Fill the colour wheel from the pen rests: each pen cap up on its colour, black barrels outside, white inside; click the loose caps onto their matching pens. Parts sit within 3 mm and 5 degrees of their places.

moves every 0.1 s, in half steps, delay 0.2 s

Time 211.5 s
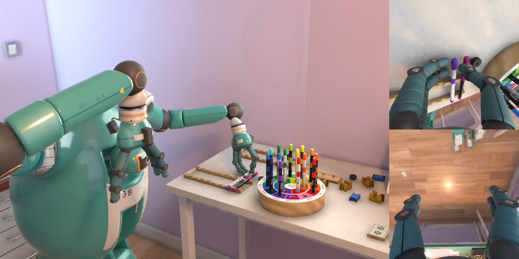C518 R463607479500600500560500580126t500425646i512574647m488574647e414563424 L542684654518591463573463443016t500517646i512483646m488484646e457636678

hold
hold
Lt500495500i500505500m500504500
hold
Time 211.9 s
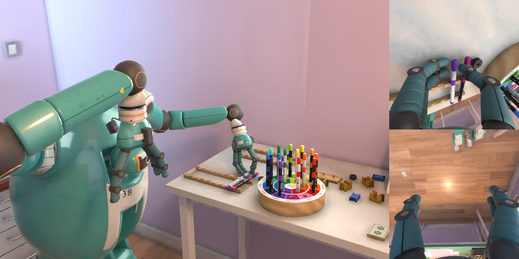C518 R463607479500600500560500580126t500425646i512574647m488574647e414563424 L542685653518591464573463443016t500517646i512483646m488484646e457637678

Lt500495500i500505500m500504500
Lt500499500i500505500m500505500
Lt500497498i500502499m500502499
Lt500493497i500504498m500503498
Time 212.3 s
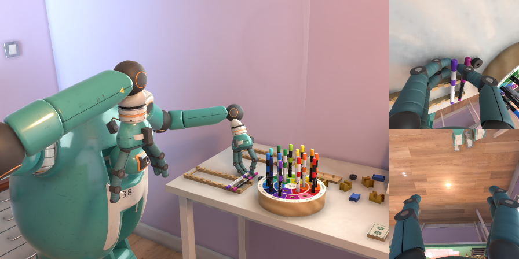C518 R463607479500600500560500580126t500425646i512574647m488574647e414563424 L542685653518591464573463443009t500514646i512487647m488487647e457636678

L500492500t500492497m500503498
L500476500i500504498m500504498
L502458498500502498500
L505442493499504496500i500505498m500505498
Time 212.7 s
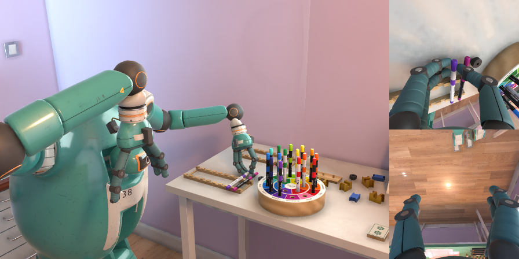C518 R463607479500600500560500580126t500425646i512574647m488574647e414563424 L542683653518591464573463443008t500512645i512488647m488487646e457636678

L514428477498514486500
L526418453495528474500
L537410433493536463500
L540406426492540457500
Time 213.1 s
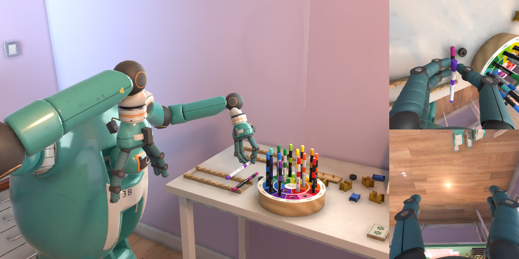C518 R463607479500600500560500580126t500425646i512574647m488574647e414563424 L545667648523588460562454436008t500512645i512488646m488487646e459632680

L538404426496540452500
L536402427497540450500
L532400427499538447500
L532398429502536445500
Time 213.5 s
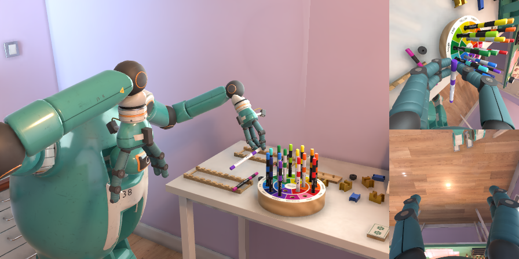C518 R463607479500600500560500580126t500425646i512574647m488574647e414563424 L552649634537578449527439426008t500512645i512488646m488487646e463633678

L531398432504534442500
L527396434506532440500
L523396435507530438500
L521398435511528433500
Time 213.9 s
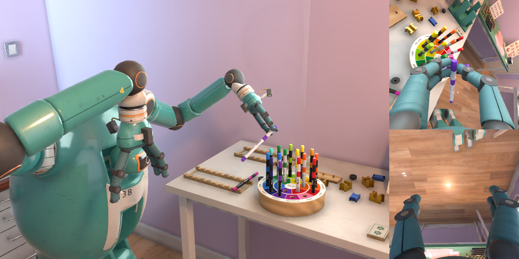C518 R463607479500600500560500580126t500425646i512574647m488574647e414563424 L560623616552558438474441423008t500512645i512488646m488487646e473633675

L517418438512524429500
L514448441513520427500
L509482450513516437500
L504510465510510454500
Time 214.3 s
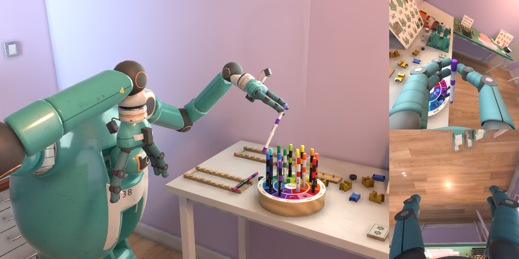C518 R463607479500600500560500580126t500425646i512574647m488574647e414563424 L564605602564534431437472428008t500512645i512488646m488487646e480637670

L503548481507504470500
L502592489505502481500
L501612492504502487500
L499602494502500489500
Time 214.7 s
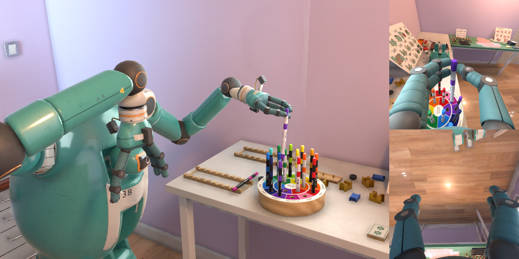C518 R463607479500600500560500580126t500425646i512574647m488574647e414563424 L565615597568521429429494430008t500512645i512488646m488487646e473649664

L499578496501500494500
L500556498501500496500
L500534498
hold
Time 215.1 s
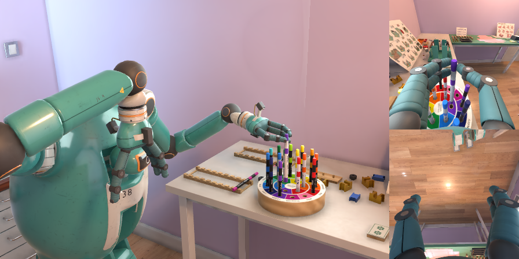C518 R463607479500600500560500580126t500425646i512574647m488574647e414563424 L565632596569517429428500430008t500512645i512488646m488487646e463658659

hold
hold
L500508500
L500516498500500502500
L500520498
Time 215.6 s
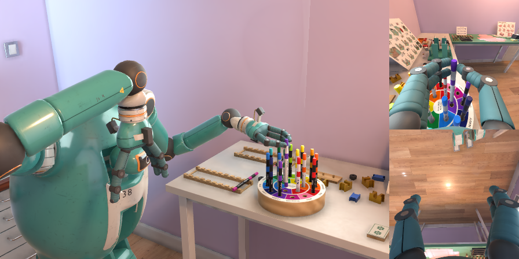C518 R463607479500600500560500580126t500425646i512574647m488574647e414563424 L565634596569518429428500430008t500512645i512488646m488487646e462659658

L500518500
L500516502
L500516500503502504500
L500512500512502512500
